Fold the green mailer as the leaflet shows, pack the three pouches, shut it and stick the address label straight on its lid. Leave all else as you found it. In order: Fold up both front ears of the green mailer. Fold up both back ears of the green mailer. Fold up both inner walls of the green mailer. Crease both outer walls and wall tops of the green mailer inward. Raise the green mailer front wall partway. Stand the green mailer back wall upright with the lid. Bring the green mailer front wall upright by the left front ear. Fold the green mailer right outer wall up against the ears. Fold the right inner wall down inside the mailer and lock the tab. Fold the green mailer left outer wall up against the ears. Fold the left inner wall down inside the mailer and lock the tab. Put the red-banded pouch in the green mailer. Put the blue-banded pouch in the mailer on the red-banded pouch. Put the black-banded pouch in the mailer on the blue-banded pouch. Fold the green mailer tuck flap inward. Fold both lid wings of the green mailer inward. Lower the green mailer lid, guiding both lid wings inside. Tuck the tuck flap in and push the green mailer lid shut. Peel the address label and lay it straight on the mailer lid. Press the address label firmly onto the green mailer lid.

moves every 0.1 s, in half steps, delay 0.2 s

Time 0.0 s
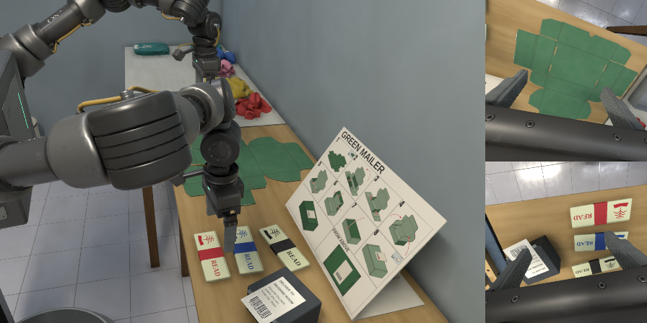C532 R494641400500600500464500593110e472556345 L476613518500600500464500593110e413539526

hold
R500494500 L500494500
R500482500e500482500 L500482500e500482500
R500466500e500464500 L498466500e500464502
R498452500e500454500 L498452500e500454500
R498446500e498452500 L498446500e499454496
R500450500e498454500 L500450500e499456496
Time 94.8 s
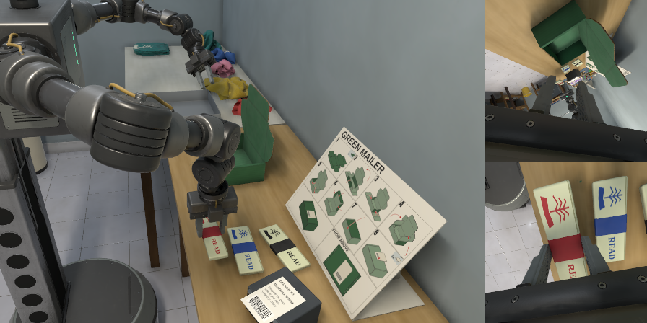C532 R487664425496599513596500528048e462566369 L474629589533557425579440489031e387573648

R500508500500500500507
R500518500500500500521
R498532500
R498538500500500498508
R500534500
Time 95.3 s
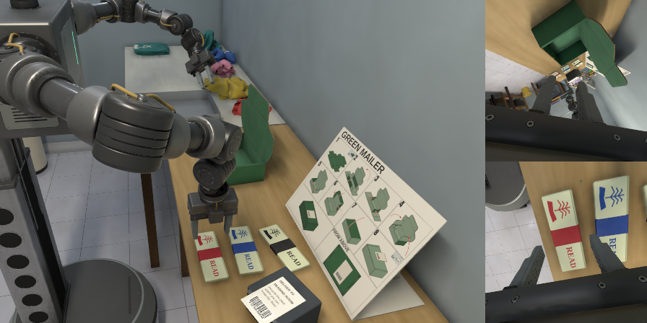C532 R487668425495599513596501528069e463568370 L474629589533557425579440489031e387573648

R500524500
R500512500
hold
hold
hold
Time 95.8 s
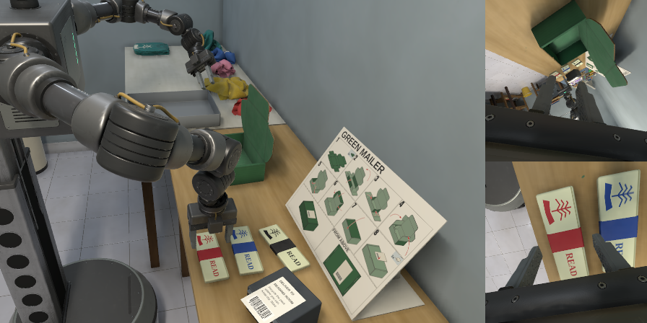C532 R487673425496599513596500528077e464571371 L474629589533557425579440489031e387573648

R498518498
R496538498
R494546497
R498542500500500500472
R500528500
R500512500
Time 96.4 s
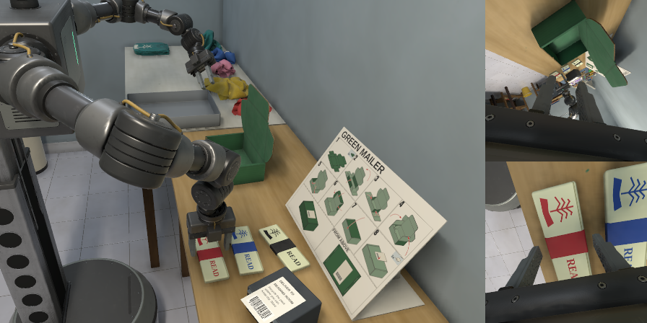C532 R487682425496599513596500528077e465576372 L474629589533557425579440489031e387573648

hold
R498502500
R498504500
R500504500500500500494
hold
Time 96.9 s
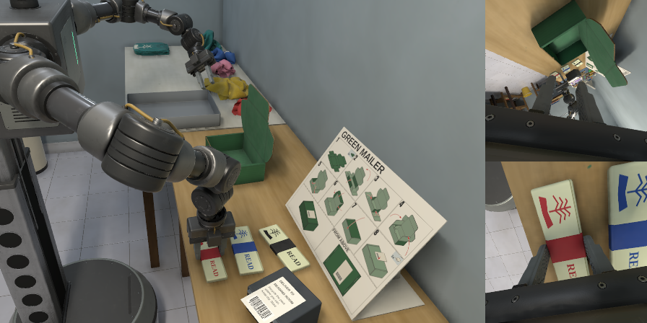C532 R487683425496599513596500528051e465577373 L474629589533557425579440489031e387573648

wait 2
R500508500
R500510500500500500496
R500510500500500500509
R500508500500500500490
R500498500
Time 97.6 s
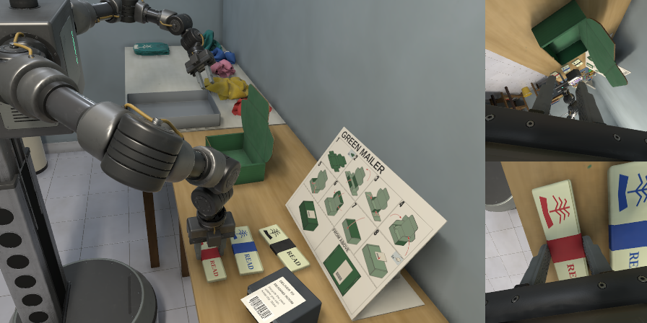C532 R487684425496599513596500528049e465577373 L473629589533557425579440489031e387573648

R500482500
R500464500
R498450500
R498456500500500500503e497470494
Re502484500
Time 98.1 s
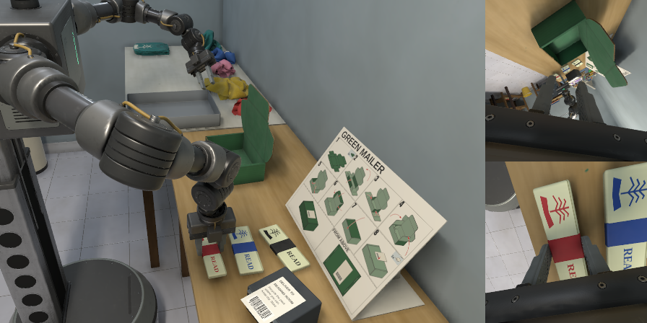C532 R487677425496599513596500529045e463574371 L474629589533557425579440489031e387573648

hold
R500502500
hold
hold
R498500500500504500528
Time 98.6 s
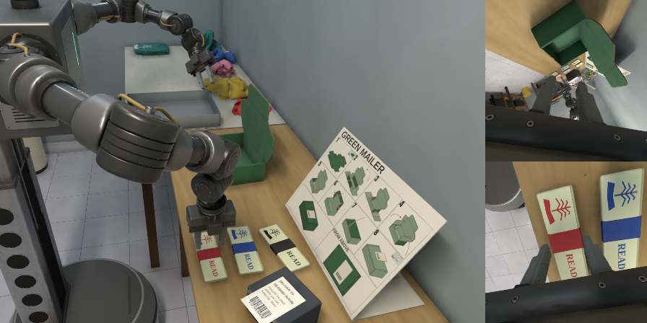C532 R487674425496599513596500528049e463572371 L474629589533557425579440489031e387573648

R500500500500506502500
hold
R500502500500502500500
R498510496
R495520493
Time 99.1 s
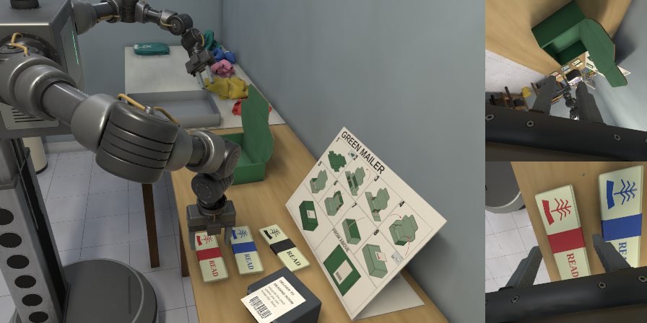C532 R487675425496599513597500525077e463572371 L474629589533557425579440489031e387573648

R495530489
R497538490
R497534494
R498526498
R498514500
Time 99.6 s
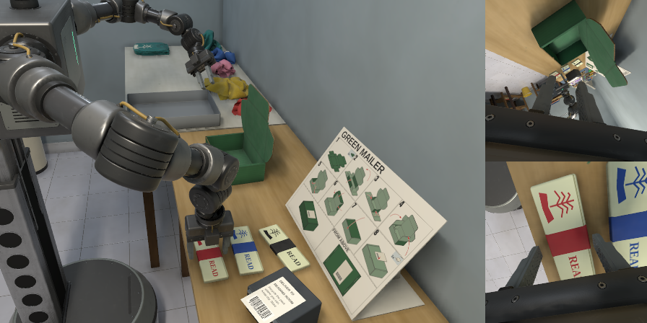C532 R486682423496599513597500525077e463576371 L474629589533557425579440489031e387573648

hold
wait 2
R500500500500500500497
hold
hold
R500500500500500500497
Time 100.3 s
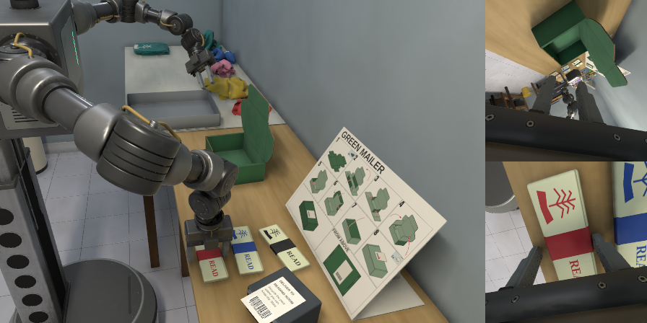C532 R485684423496599513597500525074e463577371 L474629589533557425579440489031e387573648

hold
R500500500500500500497
hold
R500500500500500500497
hold
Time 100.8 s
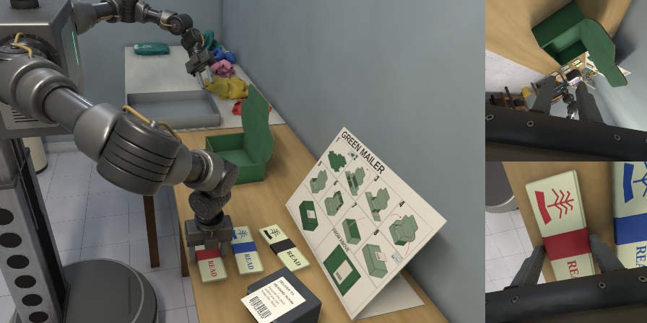C532 R485684423496599513597500525068e463577371 L474629589533557425579440489031e387573648

R500498500500500500497
hold
R500500500500500500497
hold
R500500500500500500497
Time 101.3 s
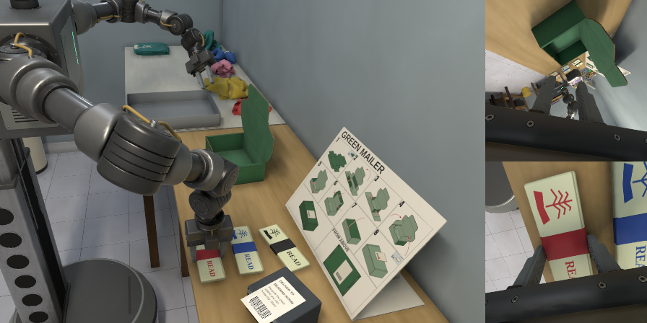C532 R486684423496599513597500525061e463577371 L474629589533557425579440489031e387573648

hold
R500500500500500500497
hold
R500500500500500500497
hold
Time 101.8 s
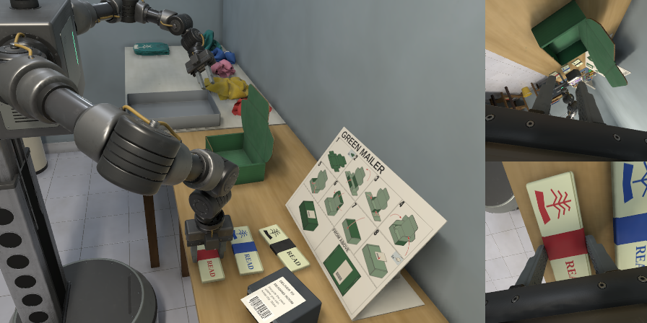C532 R486684423496599513597500525057e464577371 L474629589533557425579440489031e387573648

R500500500500500500497
hold
hold
R500500500500500500497
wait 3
R500500500500500500497
hold
hold
R500488500
R500474500
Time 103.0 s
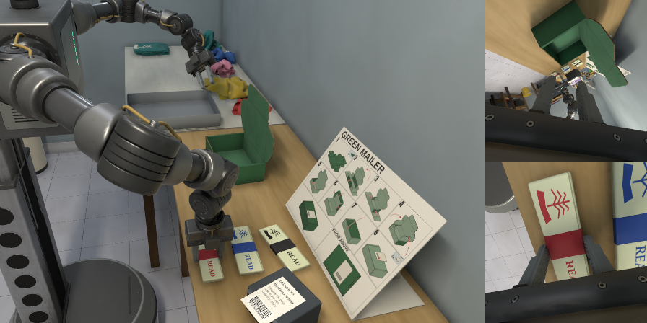C532 R486684423496599513597500525052e464577371 L474629589533557425579440489031e387573648

R500460500
R498450500
R498440500
R500436500
R500446500
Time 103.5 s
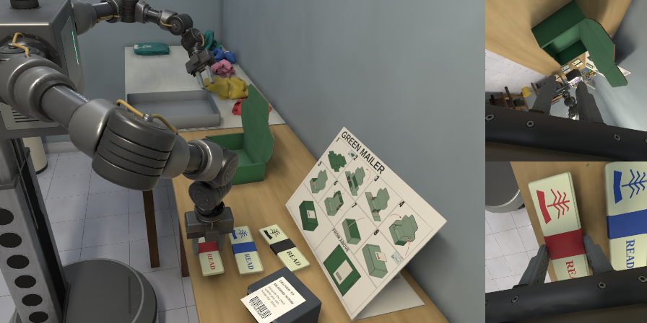C532 R485675423496599513597500525052e461572368 L474629589533557425579440489031e387573648

R500464500e496476496
R500480500
hold
hold
hold
